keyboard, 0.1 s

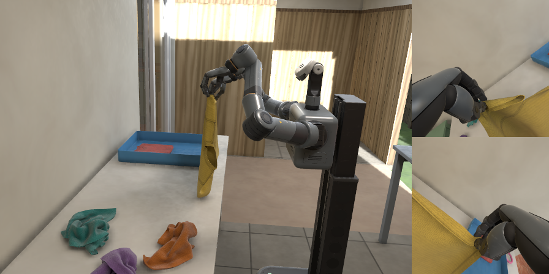R 58 373 1866, -21 98 2, -97 -21 9, 0, tips 17 44 121, 25 58 124, 6 57 124, -13 53 121. L 26 287 1533, -20 98 2, 98 20 -9, 0, tips 17 -45 121, 24 -57 124, 6 -56 123, -13 -52 121. Base. Camera 1605, 1 30 95, 100 -3 0

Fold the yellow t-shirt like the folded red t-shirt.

R> a7 f6 w1 L> a7 f5 w1
